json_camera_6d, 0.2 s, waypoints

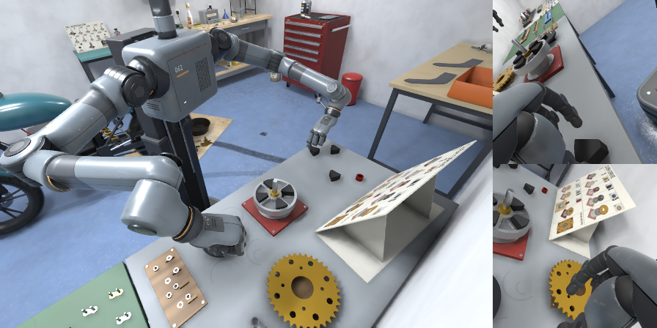R -42 188 518, 7 75 66, 98 -18 11, 20, tips 17 21 124, 26 72 125, 6 44 75, -13 40 66. L 307 -88 1014, 2 76 64, 69 -48 55, 28, tips 17 -16 124, 26 -77 125, 6 -44 75, -13 -40 66. Base. Camera 668, -6 -75 -66
{"right": {"position": [-0.042, 0.188, 0.518], "rotation": [-0.207, -0.633, 0.746, 0.976, -0.185, 0.114], "gripper": 0.020, "thumb": [0.017, 0.021, 0.124], "index": [0.026, 0.072, 0.125], "middle": [0.006, 0.044, 0.075], "ring": [-0.013, 0.040, 0.066]}, "left": {"position": [0.307, -0.088, 1.014], "rotation": [-0.727, -0.429, 0.536, 0.686, -0.481, 0.546], "gripper": 0.028, "thumb": [0.017, -0.016, 0.124], "index": [0.026, -0.077, 0.125], "middle": [0.006, -0.044, 0.075], "ring": [-0.013, -0.040, 0.066]}, "base": [0.000, 0.000, 0.000]}

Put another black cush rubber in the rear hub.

{"right": {"position": [-0.043, 0.188, 0.518], "rotation": [-0.207, -0.633, 0.746, 0.976, -0.185, 0.114], "gripper": 0.020, "thumb": [0.017, 0.021, 0.124], "index": [0.025, 0.072, 0.125], "middle": [0.006, 0.044, 0.074], "ring": [-0.013, 0.040, 0.066]}, "left": {"position": [0.307, -0.088, 1.014], "rotation": [-0.728, -0.428, 0.536, 0.685, -0.484, 0.544], "gripper": 0.028, "thumb": [0.017, -0.016, 0.124], "index": [0.026, -0.077, 0.125], "middle": [0.006, -0.044, 0.075], "ring": [-0.013, -0.041, 0.067]}, "base": [0.000, 0.000, 0.000]}
